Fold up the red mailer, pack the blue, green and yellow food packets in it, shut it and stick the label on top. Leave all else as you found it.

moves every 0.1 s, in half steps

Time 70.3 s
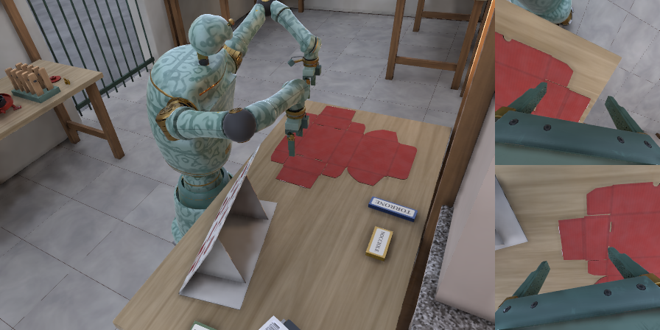C540 R518707520501600500534500594110e474642463 L545715628501600500534500594110e502633680

hold
R498492500 L498494500e498486496
R498480500e494480504 L498480500e495458484
R498464500500500498500e488464507 L498462500500500498500e491434478
R496450500e486452509 L496450502e489426479
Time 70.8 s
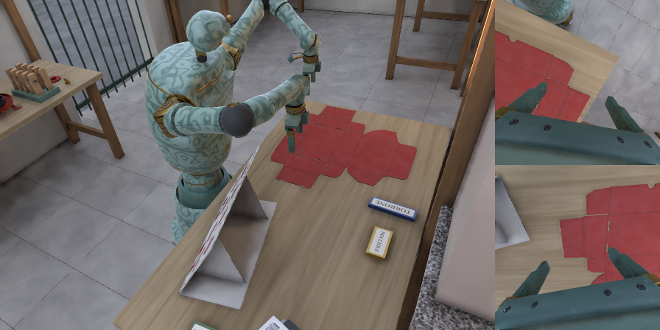C540 R518702520501600500533500594110e472638464 L545709628502600500534500594110e501625677

R496444502e485448511 L496446502e489428481
R498450502e487450511 L498450500e493438482
R500460500e489456511 L500458500e495448486
R500464500e490460509 L500462500e497452490
R500458500e491458511 L500458500e497452490
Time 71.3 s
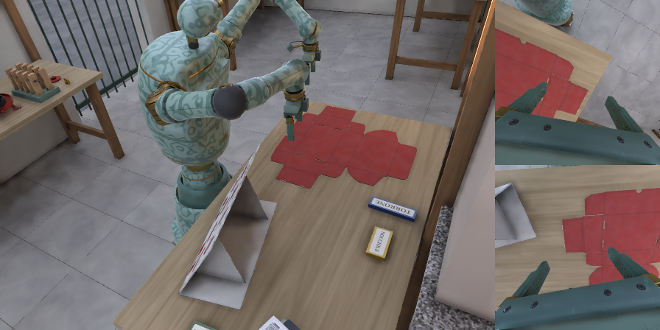C540 R517689520501600500533500594110e469625467 L545697628502600500534500594110e499608673

R500456500e491454511 L500456500e497450488
R500458498e491456511 L500458500e497450488
R500470498e492462508 L500468500e501456488
R500484500e496476506 L500484500500500502500e505472490
R500496500
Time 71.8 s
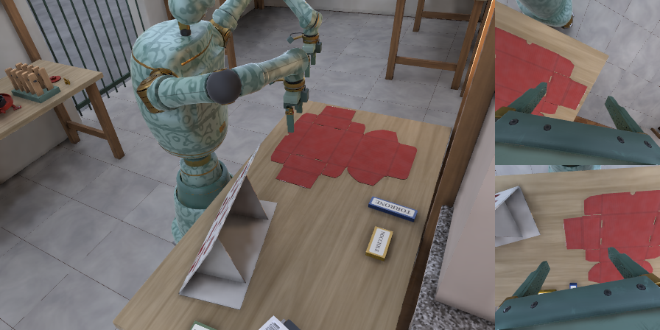C540 R517682520501600500533500594110e467615469 L545690628501600500534500594110e499597670

R500502500500500502500
hold
hold
hold
B500502499
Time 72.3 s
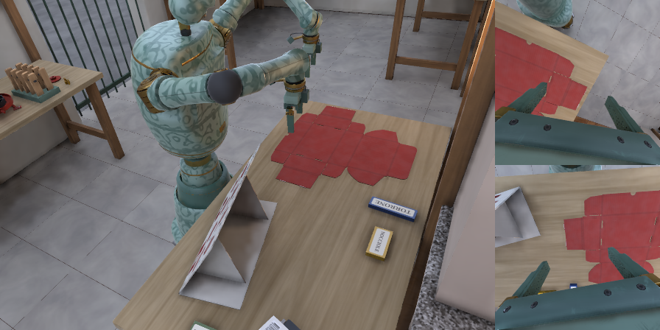C540 R517682520500600500534500594110e467615469 L545690628501600500534500594110e499597670

B501508498
B502517495
B502526493
B503534491
B504541489
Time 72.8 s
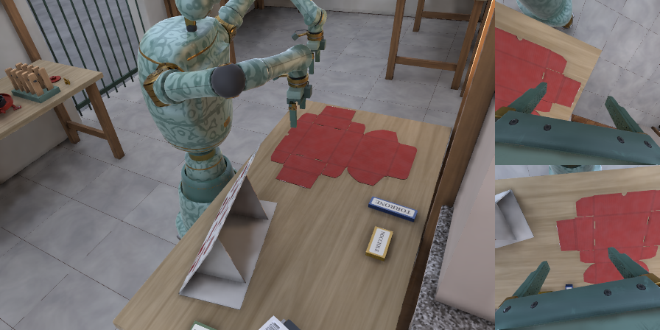C540 R521682529500600500536500593110e469615478 L551689636501600500536500593110e505597677

B504547487
B504552485
L500500502 B505555485
B506558484
B506559484
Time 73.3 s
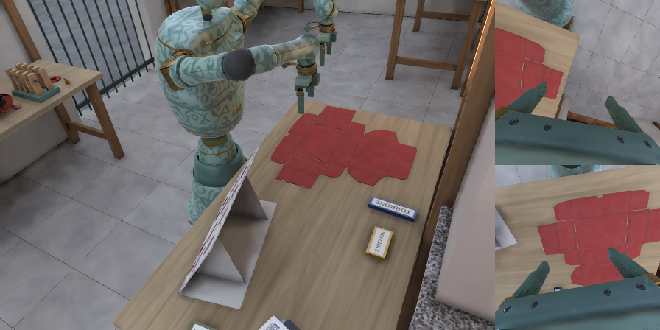C540 R531682549500600500541500591110e476615500 L567690654501600500541500591110e523597697

B506559483
B506557484
B505555485
B505551486
B504547487
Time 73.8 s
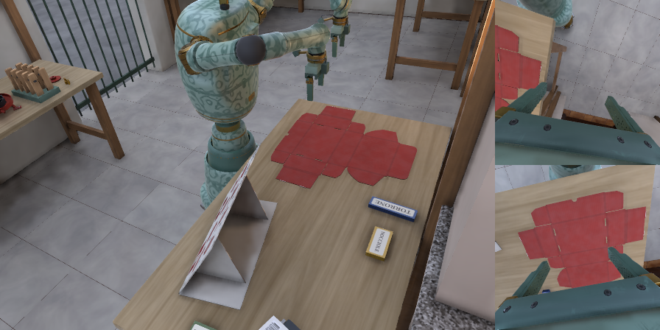C540 R543682569500600500546500589110e485615523 L585690672501600500546500589110e543597718

B504541489
B503534491
B502525493
B501517495
B501508497
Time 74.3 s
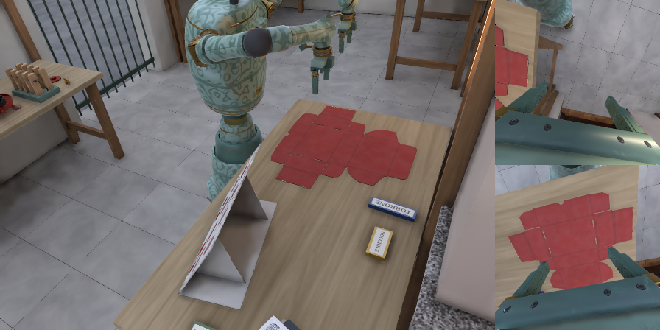C540 R548682578500600500548500587110e490615536 L593690680500600500549500587110e554597728

hold
hold
hold
hold
hold
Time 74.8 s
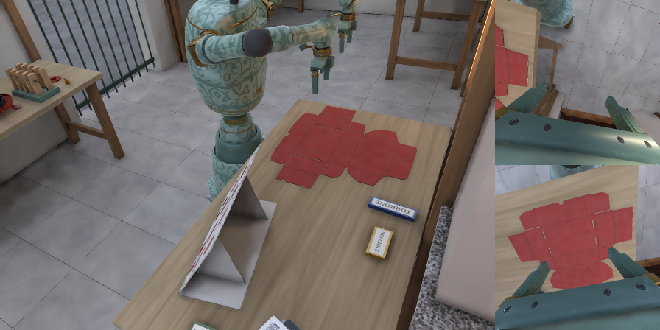C540 R548682578500600500549500587110e490615536 L593690680501600500549500587110e555597728

R498500502
R498500506504502500500
R499502518510504499500e500504498
R498504530518508499500e496506494
R496504540524510499500e495512490
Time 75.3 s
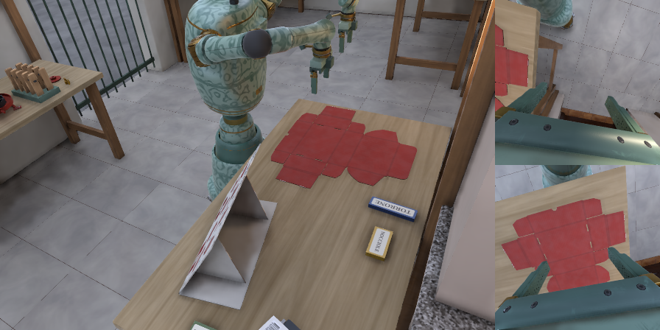C540 R548683583501600509552492585110e490616536 L593690680501600500549500587110e555597728

R495502550530514500500e495514488
R495498562538518500500e493512488
R496494570544524504500e491520484
R500484578550528505500e495526486
R505474582556534507500e491530482
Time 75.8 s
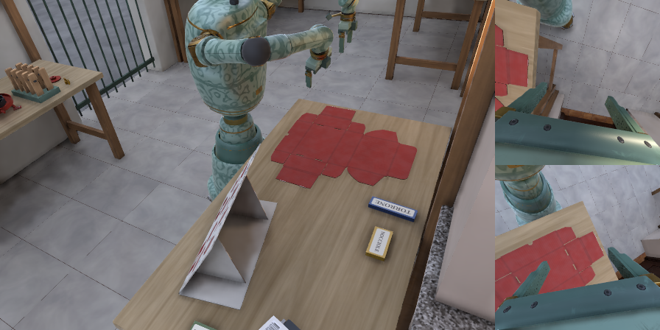C540 R548681601505589546568464564110e489621533 L593690680501600500549500587110e555597728

R509460584563542511500e487528481
R514446577567548516500e485526481
R522434569571554522500e483532479
R535426554576560528500e481538477
R546420534578566536500e479540477
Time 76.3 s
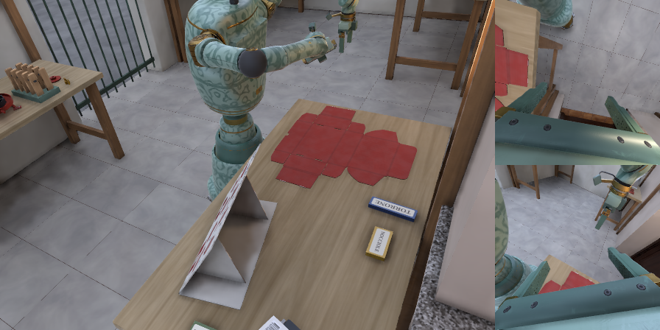C540 R554665618525549584591460497110e485628528 L593690680501600500549500587110e555597728

R554420507580568542500e479540479
R563428480583572549500e477542479
R570446454581574556500e475542479
R570468430582576562500
R565494408580578566500
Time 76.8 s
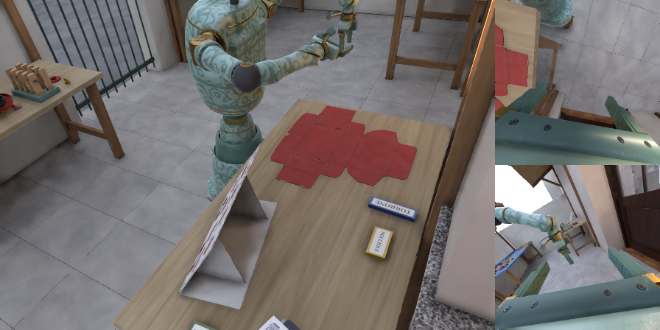C540 R572651608568510573567532433110e479637523 L593690680501600500549500587110e555597728

R552526395576578568500e471538484
R536554388574576572500e469540486
R516584385570576574500e467540486
R492602390562574575500e469534488
R467618402556570575500e471530490
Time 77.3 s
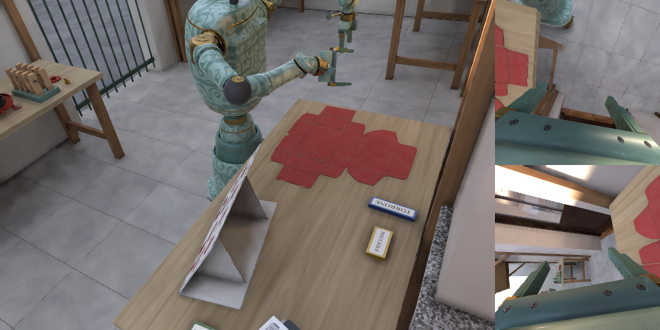C540 R576670579590533527480589458110e471647519 L593690680501600500549500587110e555597728

R441626413550568575500e469526490
R420622430542564574500e471524492
R401616445534558570500e472522494
R389606456528552569500e472520494
R382592466522546567500e472518494
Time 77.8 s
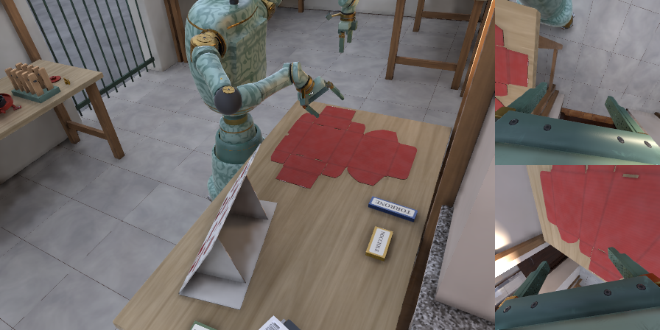C540 R553700563562579504422561514110e462653517 L593690680501600500549500587110e555597728

R383574478515540561500e478516495
R383560484511536557500e480512497
R389546488509530552500e480510497
R399534492507524546500e480510497
R412526495502518540500e486510499
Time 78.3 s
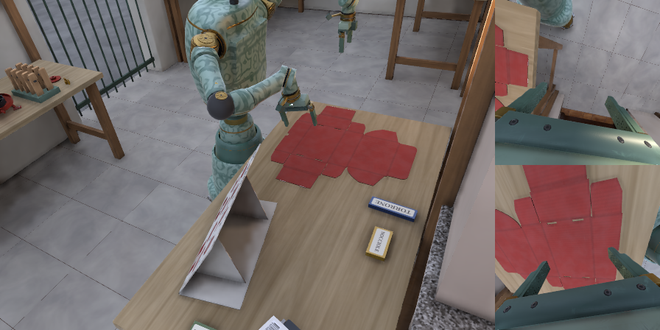C540 R524714560521598500411519542110e456657516 L593690680501600500549500587110e555597728

R426516496502514534500e488506499
R438510497502510528500e490506499
R450506499499506522500e494504500
R466504498499504516500e496502500
R480502499e498502500
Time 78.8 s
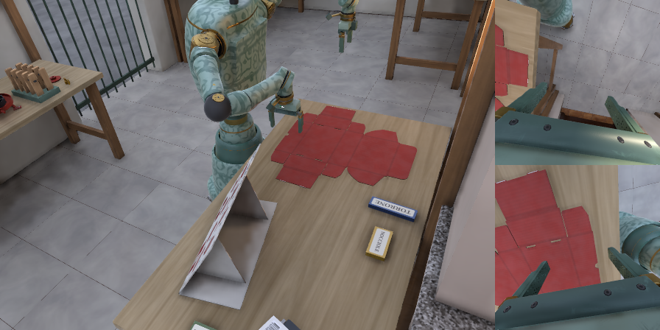C540 R511716559501600500413501549110e453658515 L593690680501600500549500587110e555597728

R490502501500502504500
hold
R500498500
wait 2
L500498502
L503498510
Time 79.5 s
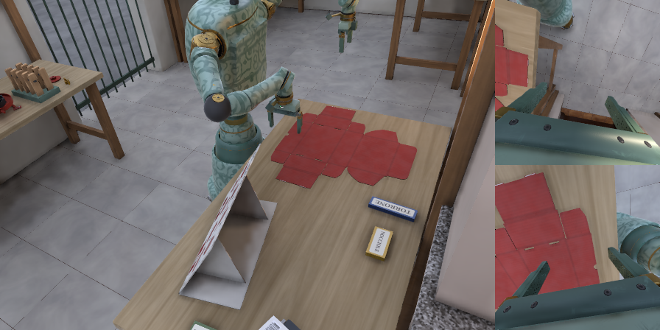C540 R511716559500600500413500549110e453658515 L593690680501600500549500587110e555597729

L505496522498498500500
L506494536
L507492548496496498500
L505496556496496498500
L501502562494498500500e473536564
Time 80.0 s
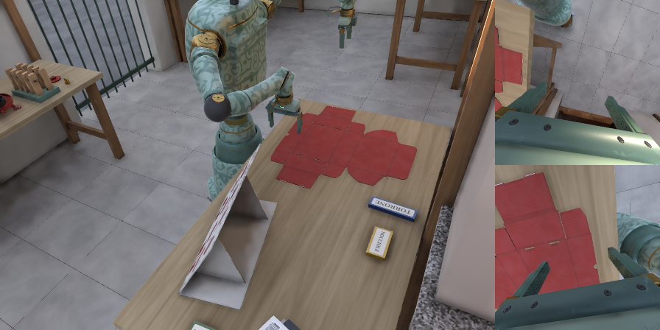C540 R511716559500600500413500549110e453658515 L595688690501600497547502588110e550600738

L498510564492500504500e470548570
L491520559490502505500e470558568
L483532549488506507500e471572564
L476542533484510509500e475588557
L471554514483516511500e481600547
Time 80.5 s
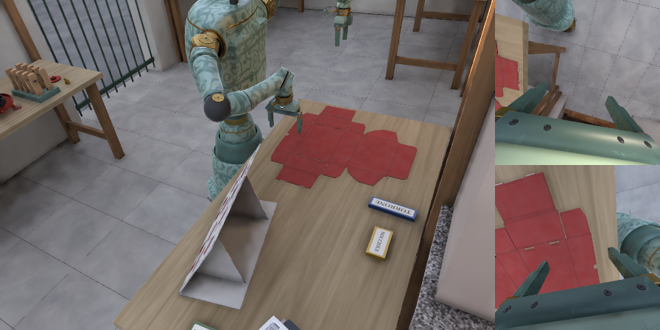C540 R511716559500600500413500549110e453658515 L592695704495599486550515586110e542618756

L469562490481524511500e490610533
L466566462478532509500e505618514
L464566430478542507500e516628493
L465558404478550505500e528628470
L477552381476552501500e543618446
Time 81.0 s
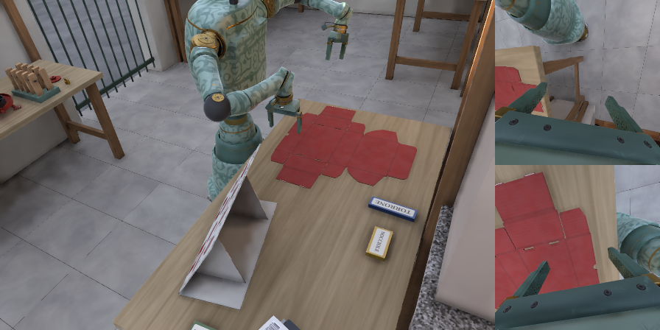C540 R511716559500600500413500549110e453658515 L583712691480594471572534560110e544650758

L492542362476550497500e552606425
L498534352478548493500e559592405
L495520344479548491500e558572393
L491508338481550487500e557554381
L491500336483544485500e551538373
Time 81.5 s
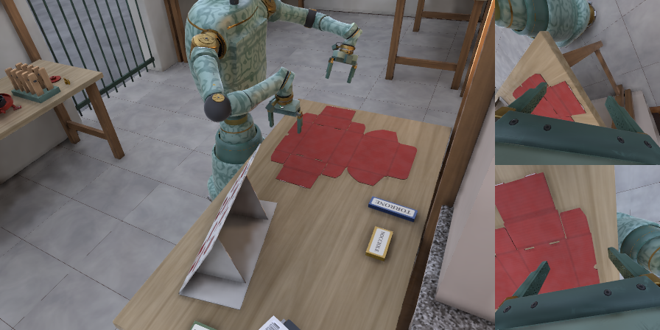C540 R511716559500600500413500549110e453658515 L581720652469589466592537513110e559672731

L493496336483536485500e543526369
L491492342485532485500e533512370
L484486353489530485500e525502374
L478480363491528482500e517492381
L473478373493528480500e510484387
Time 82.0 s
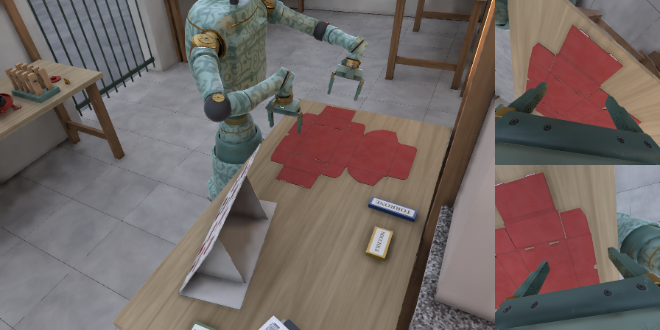C540 R511716559500600500413500549110e453658515 L577718610471590467595523479110e568675696

L472474387493526480500e502478398
L473474401495524482500e497474408
L473476417497520482500e496474422
L476478429497516484500e492476434
L477480441497514486500e491480446
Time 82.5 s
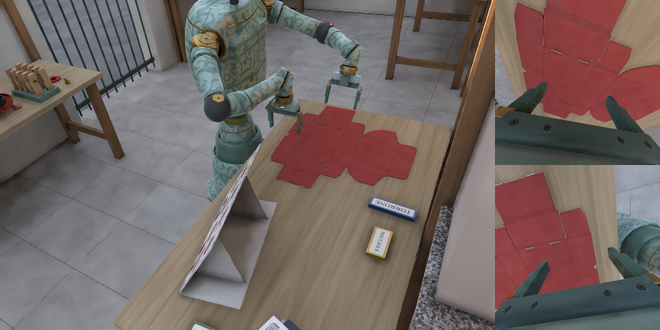C540 R511716559500600500413500549110e453658515 L570711585479593470590507457110e567668672

L482482457497512488500e492482458
L486488471499508490500
L493492484500504494500
L496496494
hold
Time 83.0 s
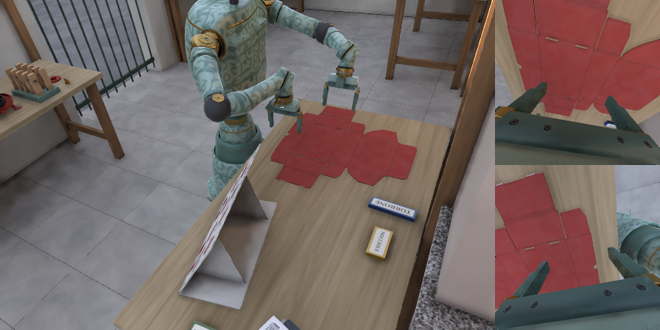C540 R511716559500600500413500549110e453658515 L567708578484594471587500451110e565665665

hold
L482530469494500504497
L464562436488502507494
L456576422486502507500
L456578422484500507496
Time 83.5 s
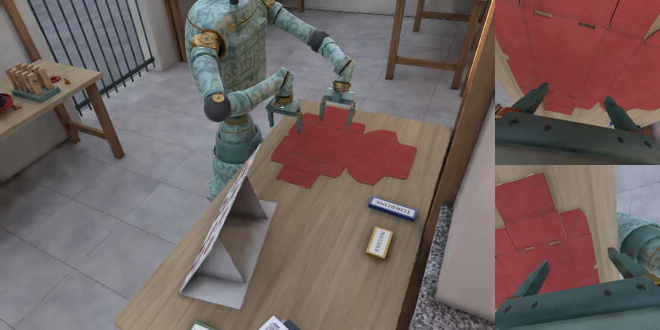C540 R511716559500600500413500549110e453658515 L560721565479591464587501450100e559671657

L458586426484498507500
L462590434484498507500
L476574459
L489556483494500500500
L498536496
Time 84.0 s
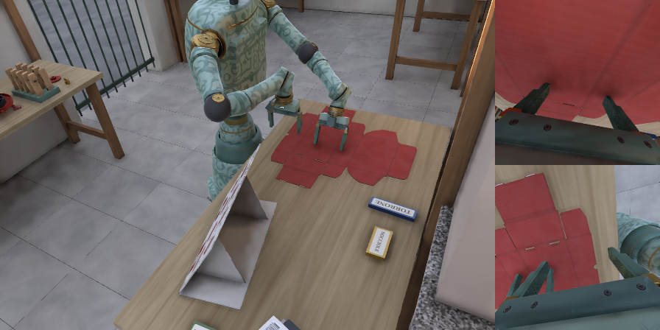C540 R511716559500600500413500549110e453658515 L554740554475586456587500450100e544677645

L500522500
L500512500
hold
hold
hold
L507512516
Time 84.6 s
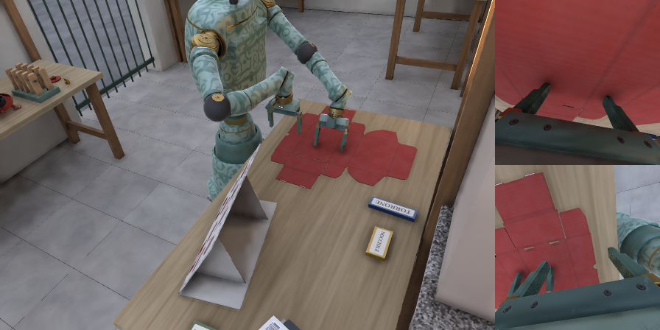C540 R511716559500600500413500549110e453658515 L554741554475586456587500450100e543678644

L516512529
L522512541
L525512545
L524510543
L524510543
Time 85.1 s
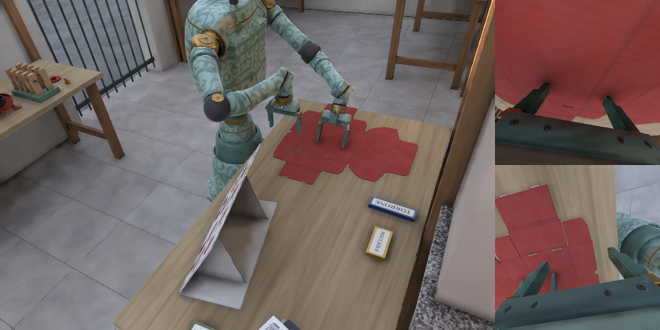C540 R511716559500600500413500549110e453658515 L558740561475585455587500450100e549682654

L524510543e524504537
L522510543
L522510543
L522510539
L516510527
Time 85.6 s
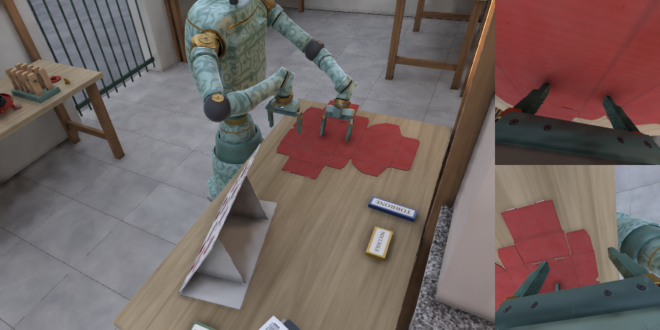C540 R511716559500600500413500549110e453658515 L563740570475586455587499451100e554683663

hold
hold
hold
hold
L509510518
L516510529
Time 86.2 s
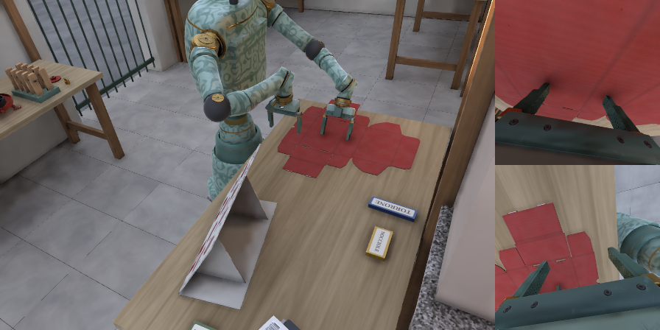C540 R511716559500600500413500549110e453658515 L564740572475586455587499451100e555683665

L518512535
L518512533
L511512523
L507512516
hold
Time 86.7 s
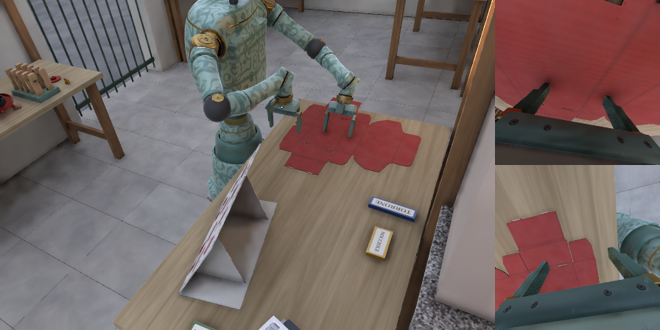C540 R511716559500600500413500549110e453658515 L567740577475586455587499451100e557684669

hold
hold
R520522535498504498500 L502516504
R540546570498508498500 L500518502
R549560585498508498500
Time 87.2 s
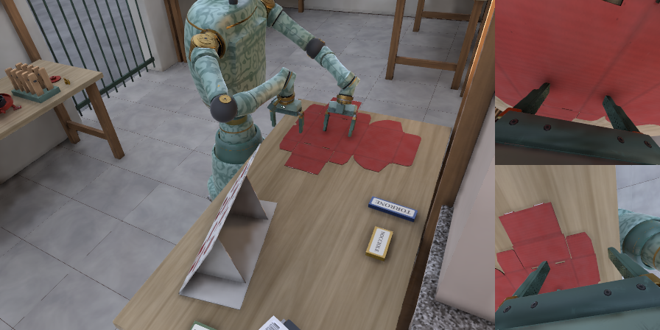C540 R515721566501600499414501552110e461662518 L567741577475586455587499450100e557684669

R547562582498508496500
R542570578500510496500
R540574572500510496500
R527564547500506496500 L500518502
R511542517
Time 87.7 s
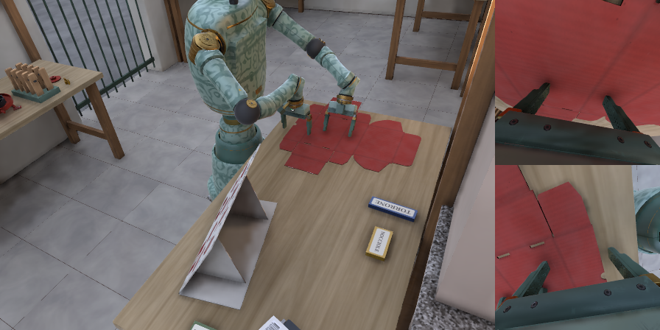C540 R525738585503600498419504558110e476675531 L567741577475586455587499450100e557684669

R502528502
R502518500
hold
L500518502502502500500
hold
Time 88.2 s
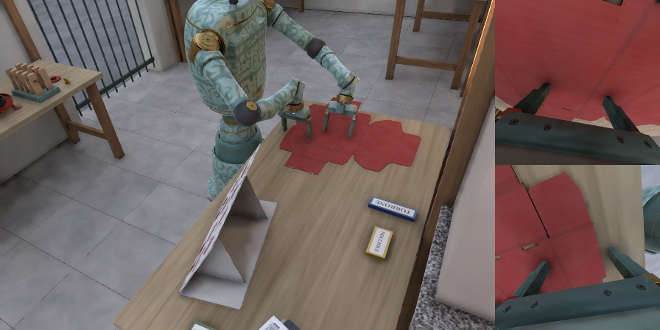C540 R525742585503600498418503558110e476677532 L567741577475586455587500450100e557684669

hold
R506502498 L500520502
R508498498
R514498495
R514500493
R515500489 L500522502
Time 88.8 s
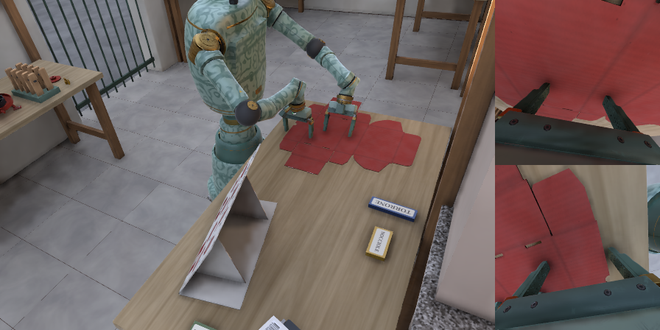C540 R527742585504600498419504558110e476677533 L567741577475586455587500450100e557684669

R517500489
hold
R512500493
R510500493498502498500
hold
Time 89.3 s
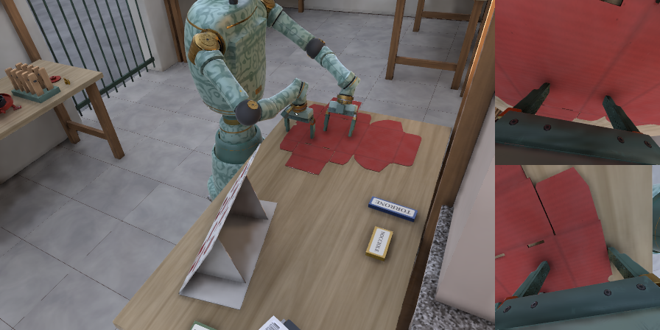C540 R528742584503600498418503557110e477677533 L567741577475586455587499450100e557684669

hold
R508500498512500491500
R508498498523496483500
R510492497521492475500
R510486499512488471500
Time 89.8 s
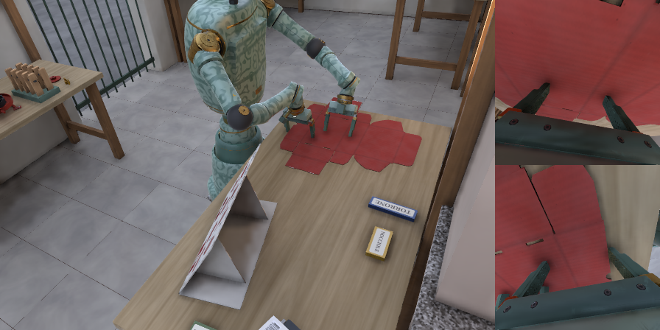C540 R529741584515598511416507554110e469679530 L568741577475586455587499450100e557684669

R510484501503488474500
R508488502495488480500
R508490502491490484500
R506488502487490485500
R504484500479496485500
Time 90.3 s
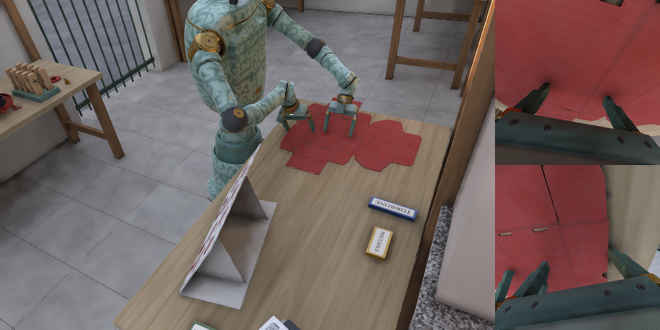C540 R529738586530595507413524544110e464680528 L568741577475586455587499450100e557684669

R504482500469502484500e517514517
R504478498467508486500
R504474496469512488500
R506472494475514487500
R508468492481514485500
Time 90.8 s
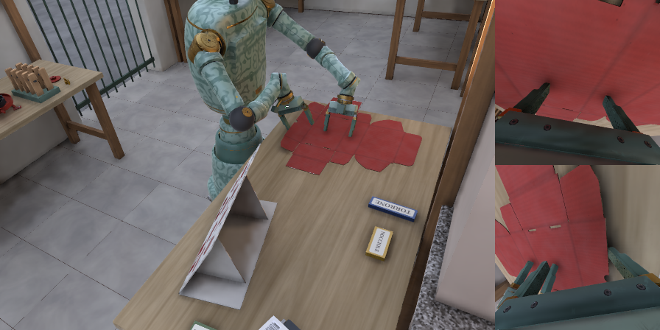C540 R529732585539590480421544542110e470683533 L568741577475586455587499450100e557684669

R511466489487510485500
R517468487493504488495
R521474483
R525480477500500498488
R525486475502500504500
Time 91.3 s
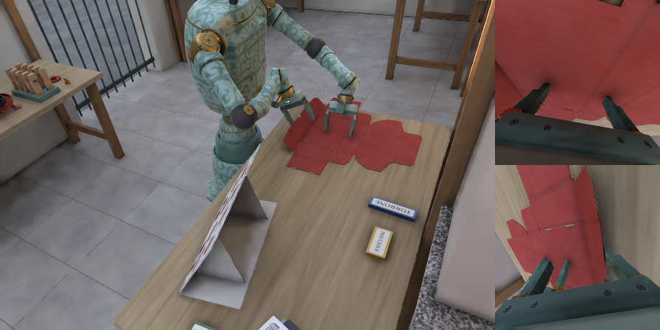C540 R532725582543587476424549543096e472681533 L568741577475586455587499450100e556684669

R523492473505502510486
R524496471509502518500
R524500471513500525487
R528504468516500529500
R530510468516500529491
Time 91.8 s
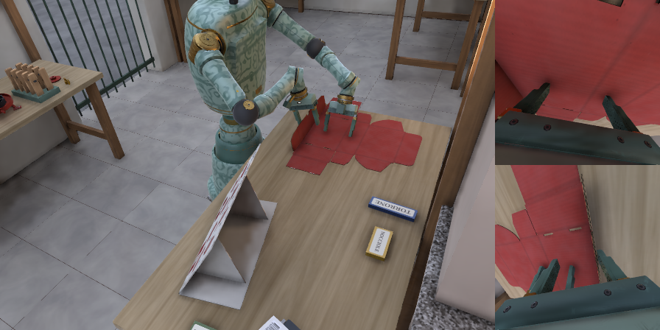C540 R538725576523596487416527547062e475675530 L568741577475586455587499450100e556684669

R534516470516500529500
R537520474516500529500
R539526476513500523500
R537532476509500518500
R525528483505500512500
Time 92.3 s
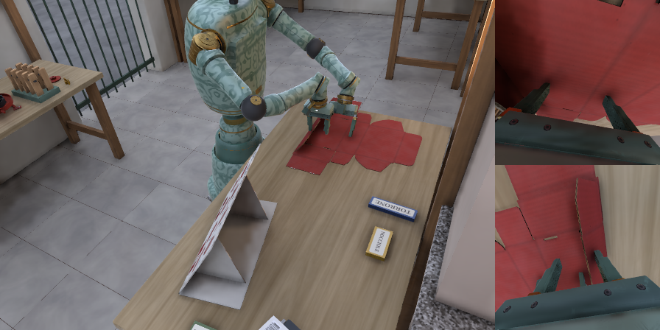C540 R547731570501600499413501549062e482674535 L568741577475586455587499450100e557684669

R513518489502500506500
R506510494
R504506494498502498497
R504506496498502498497
hold
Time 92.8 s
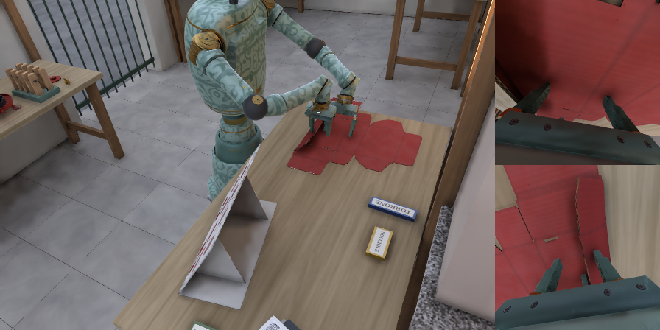C540 R547733570499600500413499550060e484674536 L568741577475586455587499450100e556684669

hold
R504504496
hold
hold
R488488505496500492500
